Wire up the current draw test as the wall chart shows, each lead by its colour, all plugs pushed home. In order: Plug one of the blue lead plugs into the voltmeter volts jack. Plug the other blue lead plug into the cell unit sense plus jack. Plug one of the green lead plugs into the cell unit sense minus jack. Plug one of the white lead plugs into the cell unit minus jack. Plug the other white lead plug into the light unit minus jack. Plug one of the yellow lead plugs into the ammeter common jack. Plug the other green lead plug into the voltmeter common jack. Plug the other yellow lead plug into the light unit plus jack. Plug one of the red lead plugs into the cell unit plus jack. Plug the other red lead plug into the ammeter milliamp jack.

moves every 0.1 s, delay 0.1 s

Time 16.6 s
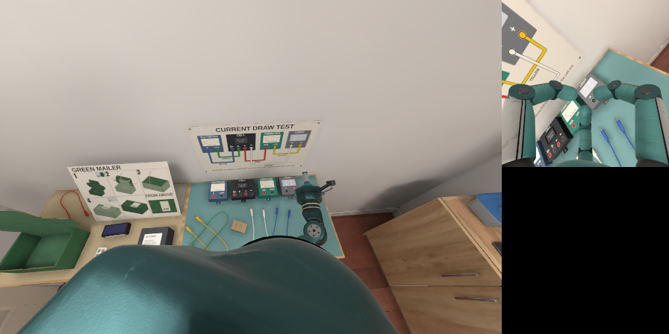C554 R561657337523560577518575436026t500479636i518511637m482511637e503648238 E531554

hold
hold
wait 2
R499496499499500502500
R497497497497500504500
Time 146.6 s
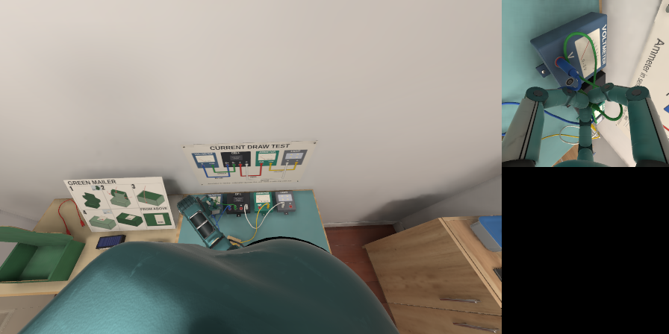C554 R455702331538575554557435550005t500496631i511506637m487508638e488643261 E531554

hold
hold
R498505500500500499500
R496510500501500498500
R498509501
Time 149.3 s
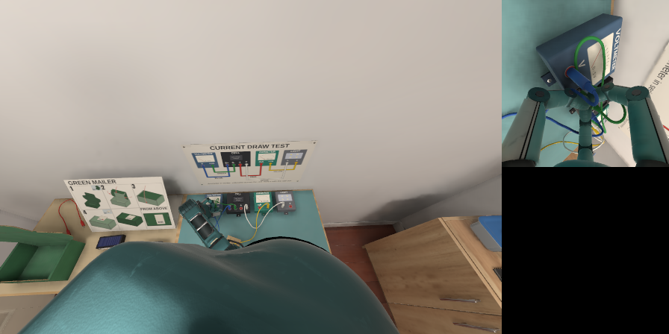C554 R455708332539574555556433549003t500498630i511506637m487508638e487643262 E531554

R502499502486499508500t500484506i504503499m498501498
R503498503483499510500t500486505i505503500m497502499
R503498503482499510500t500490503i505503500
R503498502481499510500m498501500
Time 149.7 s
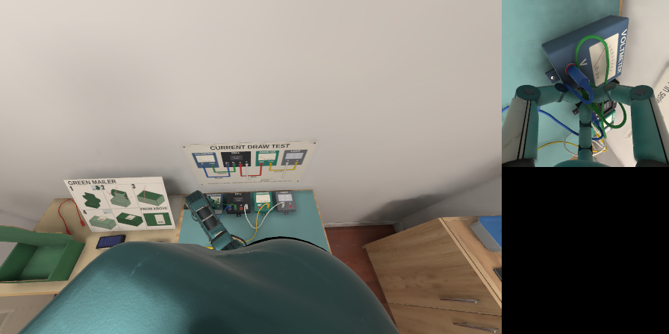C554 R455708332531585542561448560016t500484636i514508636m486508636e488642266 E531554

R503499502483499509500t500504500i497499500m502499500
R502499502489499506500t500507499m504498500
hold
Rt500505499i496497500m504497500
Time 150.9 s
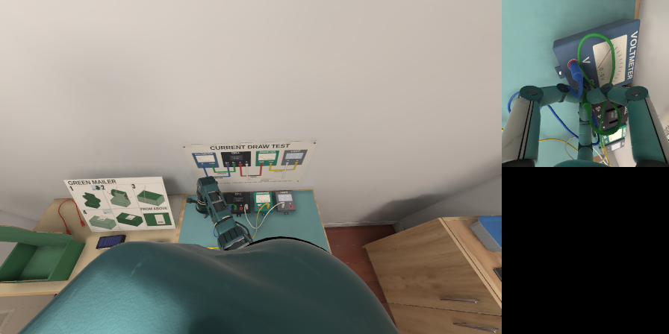C554 R456708332519596521565472571007t500488637i510506636m490506636e488639275 E531554

R502508502
R502512502
R502515502
R502516502
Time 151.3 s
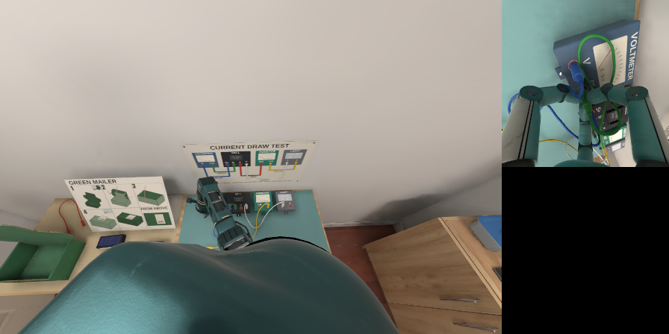C554 R455709333519596522565471570007t500488636i510506636m490506636e487638276 E531554

R502517502
hold
hold
R502507502
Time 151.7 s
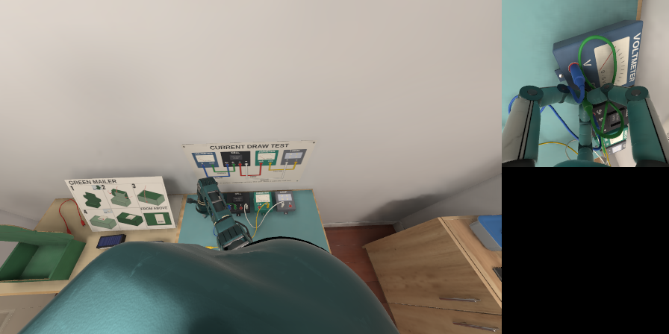C554 R455710333519596522565471570007t500489635i510506636m489506636e487638277 E531554

R502501501t500518488i477487478
R502499501
R502497501
hold
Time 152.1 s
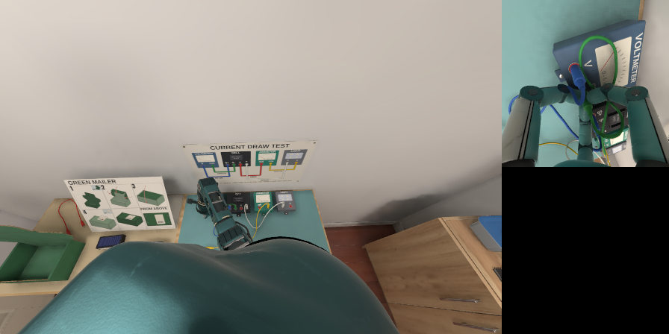C554 R456710332519596521565472570007t500489636i510506636m489506637e488638275 E531554

hold
R502502502
R502505502
R502508502
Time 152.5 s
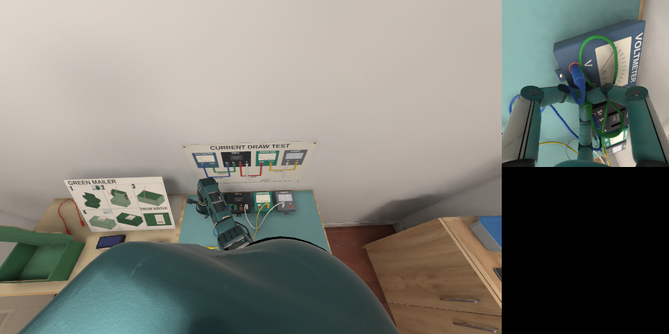C554 R456710332519596521565472570007t500489636i510506636m489506637e488638275 E531554

R502510502
R502510502
hold
hold
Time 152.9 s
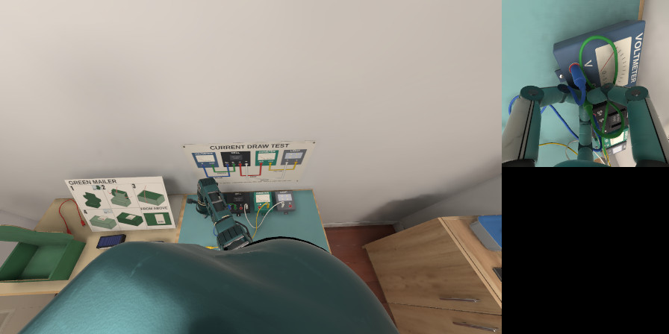C554 R455711333519596522565472570007t500489635i510506636m489506637e487638277 E531554

R503505502
R503501502
R503500502
hold
hold
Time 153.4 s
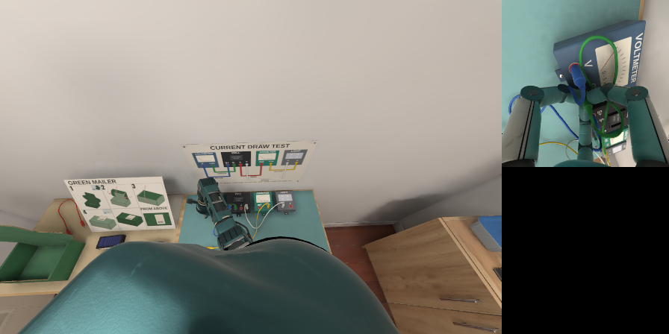C554 R456710331519596521565472571007t500489636i510506636m489506637e488639275 E531554

Rt500518486
Rt500513490i482490484m519489483
Rt500503496i494497494m507496493
Rt500495500i503502500m497501499
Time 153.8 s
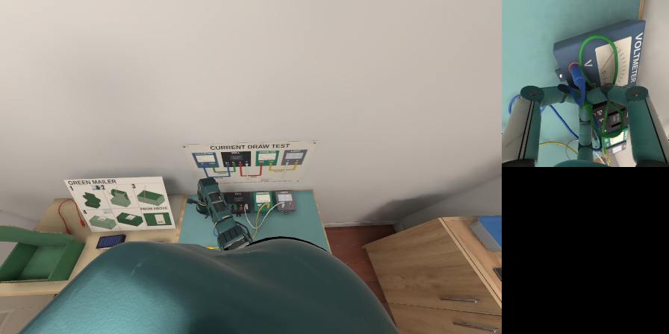C554 R456710332519596521565472570007t500489636i510506636m489506637e488639275 E531554

R502501501t500494500i505503500m496502499
Ri505503501m496502500
Rt500496501m496502500
Rt500498501i501501500m499501500
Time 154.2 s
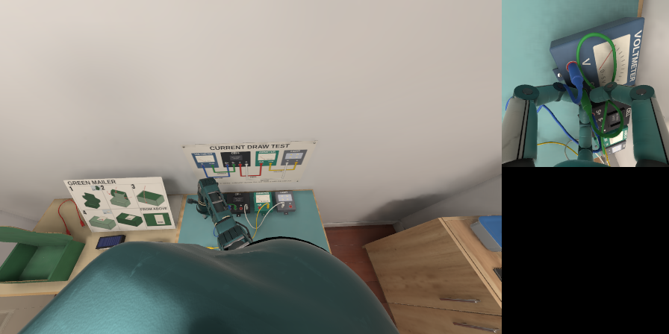C554 R456710332519596521565471570017t500483636i514508636m486508636e488638275 E531554

R500498500t500495501i502501500m498501500
R500486500t500489501i507504500m493504500
R499472501t500483500i511507500m489507500
R494459507502502502500t500487501i512507502m487507502
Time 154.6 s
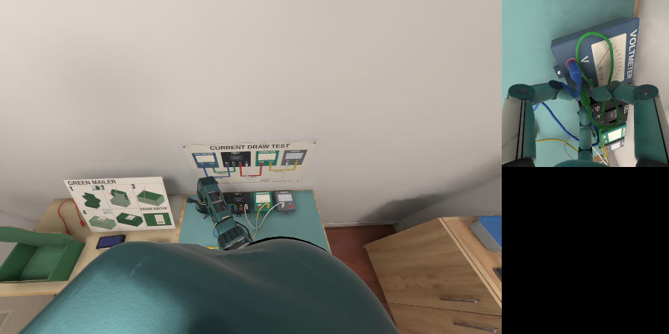C554 R456707332519596522565471570028t500475637i518511636m482511636e488639274 E531554

R489451513504504504500t500494501
R483445517506505507500
R479442516507505510500
R476439511507506512500
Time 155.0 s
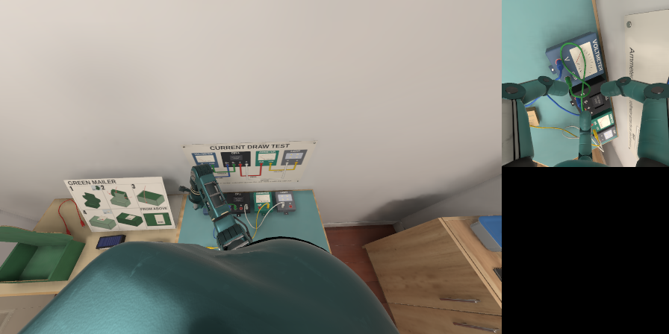C554 R451686337513595527571472565050t500466638i528516638m471517638e487638276 E531554

R477444500505506514500
R480469477499505516500
R485495457492506518500
R495502454487509520500
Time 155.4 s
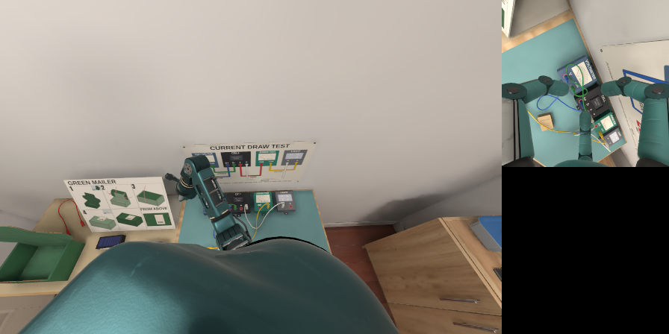C554 R441668333495595530580486558050t500466638i529516638m471517638e487638276 E531554

R503497461484513522500t500504498i498499498m503499498
R506504463482514523500t500509498i493496498m507496498
R507516459480513523500t500512499i490494499m510494499
R512520452480512520500t500500499i498499498m502499498
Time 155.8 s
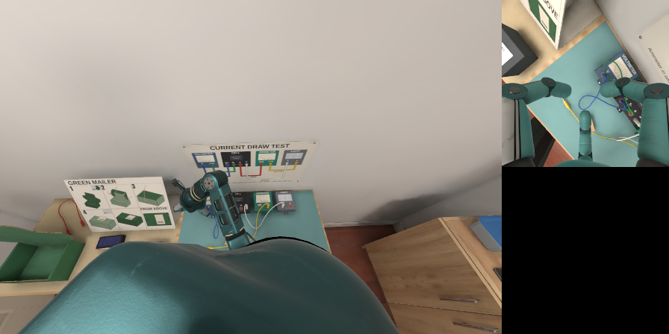C554 R441669315469594511588524542041t500472637i525515637m475515637e496644263 E531554

R517519449481512517500t500509496i488493494m513493494
R517530454485509512500t500503500i497498500m503498500
R513544465489506508500t500506498i493496497m506496497
R508553479492503504500t500510495i488493492m511494493
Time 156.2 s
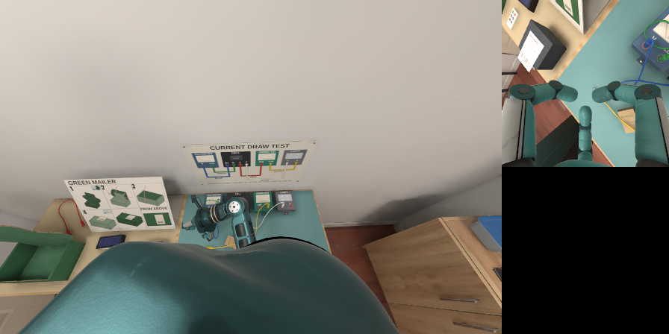C554 R446680296449586495584551519023t500479635i517510634m483510634e506648242 E531554

R505554489496502502500t500498501i500500501m500500501
R503550493498501500500t500503499i495497498m505497498
R503544492t500494504i508505506m493504506
R503537492
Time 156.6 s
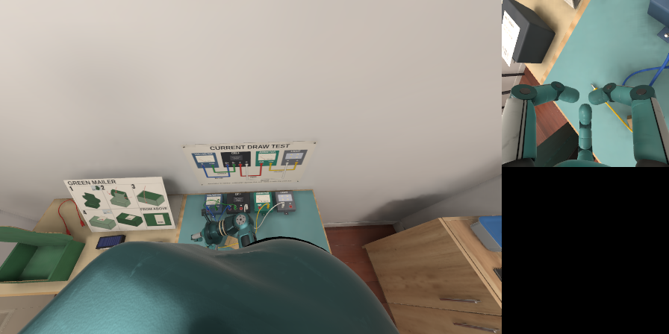C554 R448701290446584491583555514014t500482634i512507632m488507632e508648234 E531554

R504532492
R503526493500501499500i503502502
R503520495
R502511497500500499500
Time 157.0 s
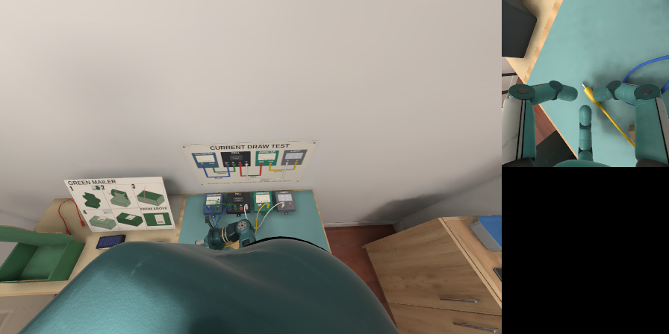C554 R449714287447584491583554513025t500479636i518510636m482510636e508648236 E531554

hold
hold
hold
R498504497500503500500
R497509495500506500500
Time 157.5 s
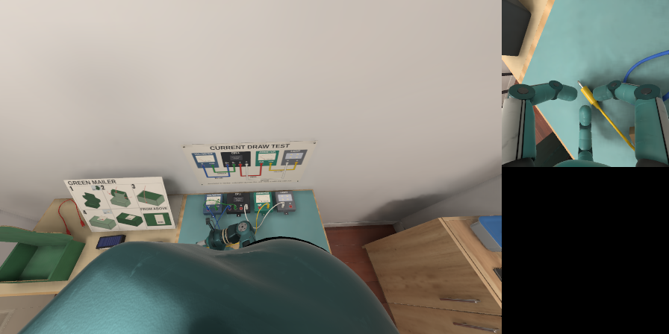C554 R450716287447585491583553514025t500479636i518510636m482510636e508648236 E531554

R498511495500505500500
R500510498
R501509500
R500508501
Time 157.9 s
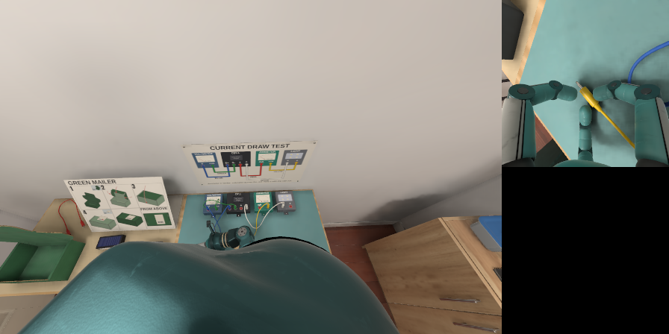C554 R449720285447584494584553509025t500479636i518510636m482510636e508648234 E531554

R500508500500500499500t500504500i498499500m502499500
Rt500506501i497498501m503498501
hold
Rt500504500i497498501m503498501
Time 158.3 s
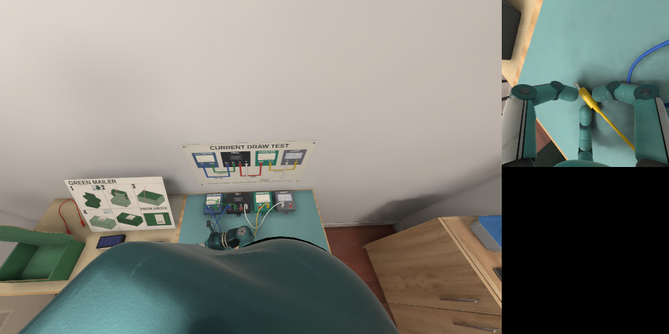C554 R449720286448585495585553509020t500483637i516509636m484509636e508648235 E531554

Rt500504500i496498501m503498501
Rt500504499i496498500m504498500
Rt500504500i496498500
Rt500499500i496498500m504498500
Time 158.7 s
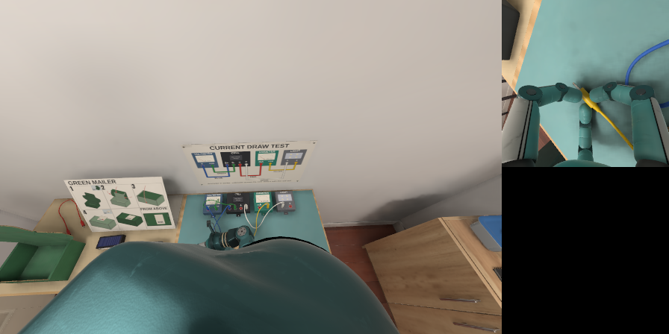C554 R449720286448585495585553509012t500487636i513507636m487508636e508648235 E531554

Rt500501499i497498498m502499499
Rt500502498i495497496m504498497
R499507499t500503498m505497497
R499505499t500503499i494496496m505497497
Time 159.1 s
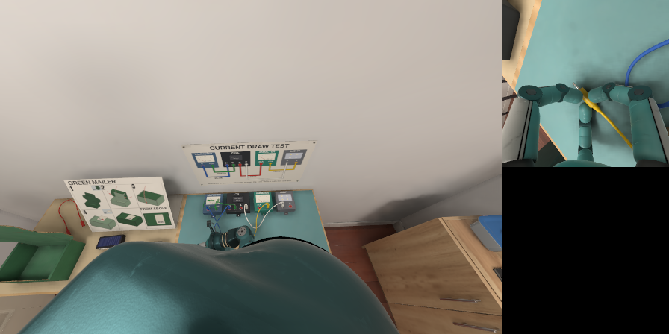C554 R449720286448585495585553509011t500487635i512507636m487507636e508648235 E531554

R499502499t500503499i493496496m506496497
R499500499t500503499i493496495m507496496
R499497499i492495494
R499493499t500503499i491495494m508495495
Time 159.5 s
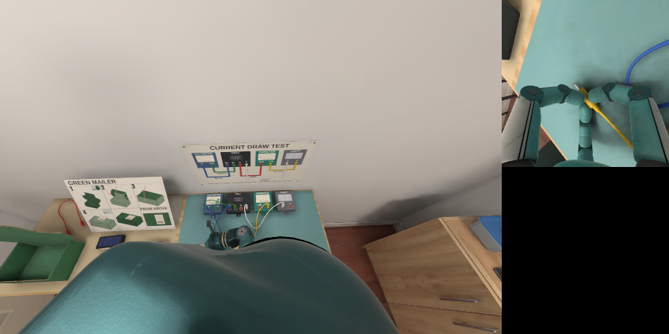C554 R449720286448585495585552509009t500490634i512507637m487507636e508648234 E531554

R500489500t500503499i490494493m509495494
R500486500t500503499m510494493
R500484500t500503498i488493491m511494492
R500489500t500503499m512493492
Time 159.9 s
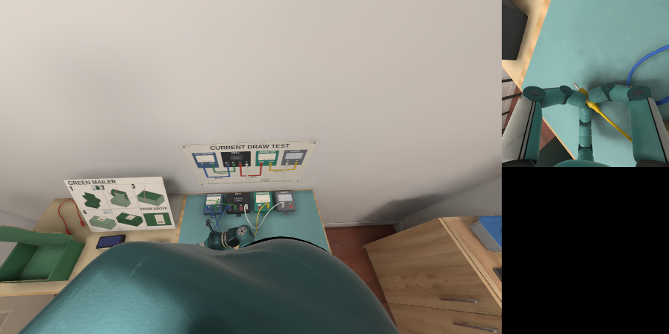C554 R449716285447585495584553509007t500493633i512507637m488507636e509648232 E531554

Rt500503499i487492490m512493491
Ri486492489m513493490
Rt500502499
R500498501m513492489
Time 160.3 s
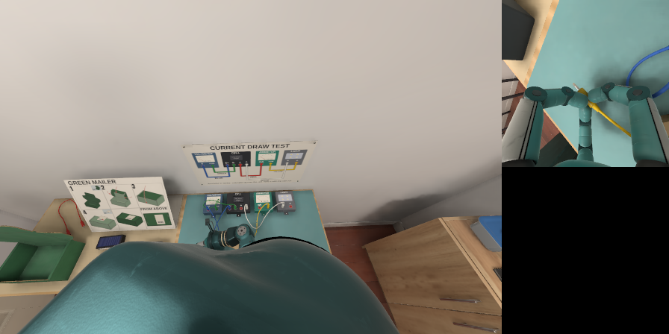C554 R449713285447585494584553509005t500495631i512507637m488507637e509648231 E531554

R499486503t500501500
R497471507501499501500t500501501
R497456509503498501500
R499446510505497501500
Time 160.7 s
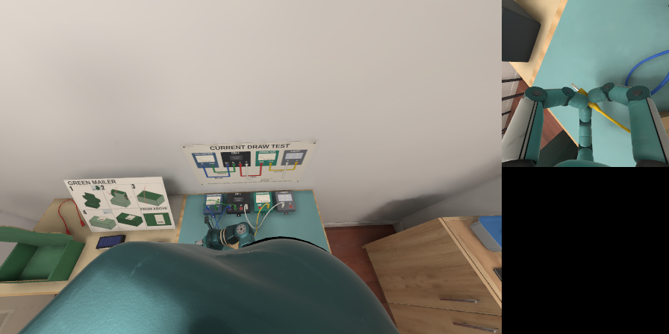C554 R449707287447585495584553509005t500495630i511507637m488507637e509648231 E531554

R503440510511495499500i486492488
R508440512518492497500
R512453515524490496500
R514469518528488495500
